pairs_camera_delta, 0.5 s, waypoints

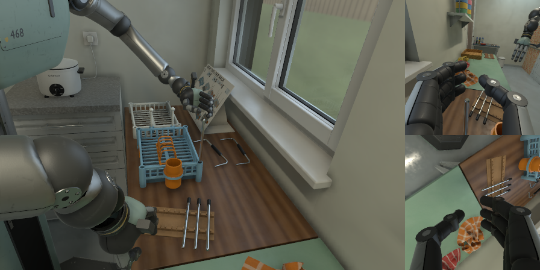R -127 209 533, 9 56 82, 15 -83 54, 25, tips 0 -23 145, 23 21 146, 0 20 146, -23 21 146. L 2 -88 923, 39 48 -79, -92 13 -37, 20, tips 0 19 145, 23 -18 146, 0 -18 146, -23 -18 147. Base. Camera 689, 8 -87 -49

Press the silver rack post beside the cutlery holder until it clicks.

R: position x=+0 y=+1 z=-1 grip=+1 thumb thumb_x=+0 thumb_y=-1 thumb_z=+0 index index_x=+0 index_y=+0 index_z=+0 middle middle_x=+0 middle_y=+0 middle_z=+0 ring ring_x=+0 ring_y=+0 ring_z=+0 | L: position x=-21 y=+30 z=-41 rotation rx=-0.7 ry=+0.1 rz=-0.2 grip=+1 thumb thumb_x=+0 thumb_y=+0 thumb_z=+0 index index_x=+0 index_y=+0 index_z=+0 middle middle_x=+0 middle_y=-1 middle_z=+0 ring ring_x=+0 ring_y=+0 ring_z=+0 | base forward=-1 left=+1 turn_left=+0.0
